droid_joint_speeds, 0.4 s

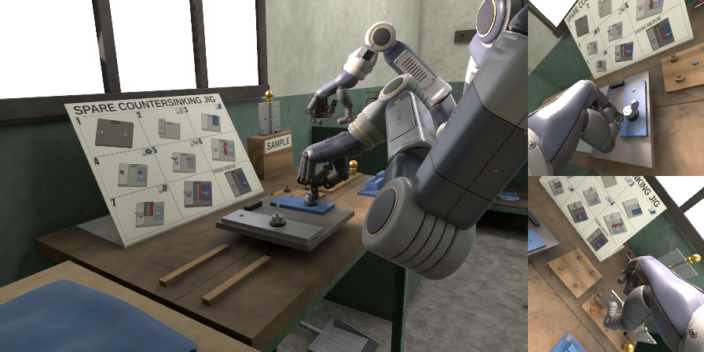R joints 71 43 -53 118 46 -98 5, 438 -310 177, 0 1 -100, 99 12 0, 22, tips 16 21 107, 17 73 108, 6 44 74, -10 40 66, -22 39 60. L joints -9 31 -65 100 -22 -106 76, 410 -54 76, 21 3 -98, -96 -19 -21, 0, tips 21 -44 80, 18 -45 124, 6 -43 74, -10 -40 67, -22 -39 60. Torso joints 592. Base. Camera 235 624 296, 37 -89 -25, -93 -38 -4

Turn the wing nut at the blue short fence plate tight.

[0.01, 0.00, 0.00, 0.00, 0.00, 0.00, -0.01, 0.77, 0.000, 0.000, 0.000, 0.000, 0.000, 0.000, 0.000, 0.000, 0.000, 0.000, 0.000, 0.000, 0.000, 0.000, 0.000, -0.15, 0.19, 0.17, -0.30, 0.14, 0.13, 0.02, 1.00, 0.000, 0.000, 0.000, 0.000, 0.002, -0.001, 0.000, 0.000, 0.000, 0.000, 0.000, 0.000, 0.000, 0.000, 0.000, 0.000, 0.000, 0.000, 0.000]
